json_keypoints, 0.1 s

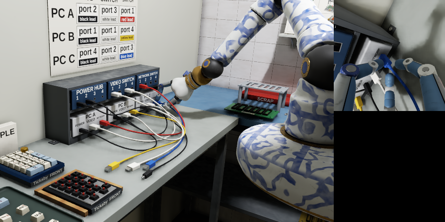R 623 -171 40, 77 3 -64, -64 -3 -77, 24, tips 0 -20 146, 17 10 146, -16 10 146. Base. Camera -35 862 383, 50 -82 -29, -84 -54 6
{"arm": {"points": [531.4, -175.2, 116.9, 637.3, -170.6, 56.6, 609.4, -172.0, 23.2], "thumb": [0.0, -20.5, 146.3], "index": [17.1, 10.2, 146.1], "middle": [-16.0, 10.1, 146.2]}, "base": [0.0, 0.0, 0.000]}

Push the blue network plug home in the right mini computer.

{"arm": {"points": [523.4, -175.0, 118.5, 630.3, -170.2, 59.4, 600.4, -171.7, 23.6], "thumb": [0.0, -21.1, 146.7], "index": [18.7, 10.8, 146.2], "middle": [-18.5, 10.3, 146.9]}}
